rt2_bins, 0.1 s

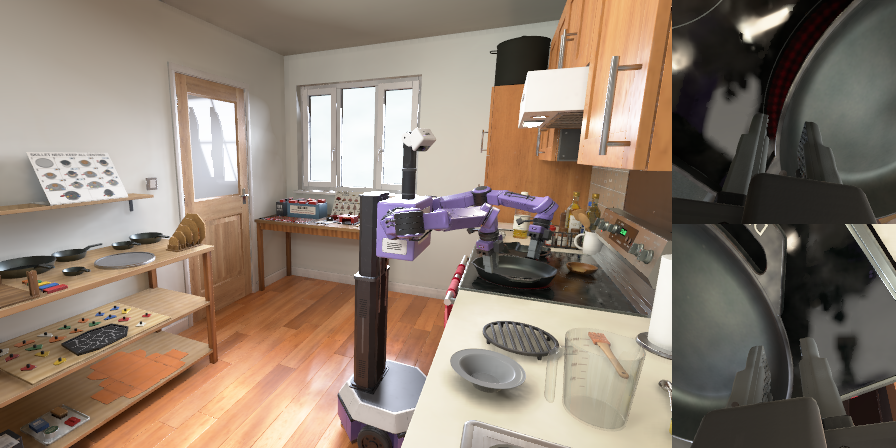R 431 -189 164, 13 24 -96, -46 -84 -28, 26. L 578 77 163, -13 -24 -96, -47 -84 28, 26. Base. Camera 490 -1620 574, -44 88 -19, 89 45 0

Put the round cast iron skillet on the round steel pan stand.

0 128 129 125 128 128 128 185 127 127 125 128 128 128 185 128 128 128
